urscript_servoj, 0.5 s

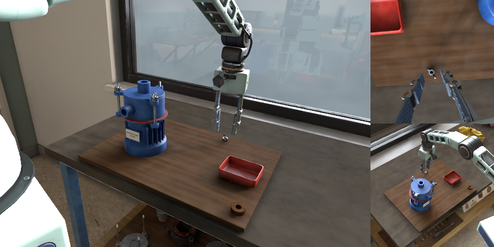R joints -17 72 -6 48 7 60 -14, 684 169 66, 0 1 -100, -44 90 0, 44. Torso joints 438. Base. Camera 58 -273 423, 64 64 -42, 72 -69 4
servoj([-0.2926, 1.2592, -0.1035, 0.8362, 0.1185, 1.0448, -0.2516])
rq_move(174)
set_torso([0.438])
set_base([0.000, 0.000, 0.0000])

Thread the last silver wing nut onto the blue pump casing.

servoj([-0.2867, 1.3060, -0.0959, 0.8144, 0.1138, 1.0186, -0.2767])
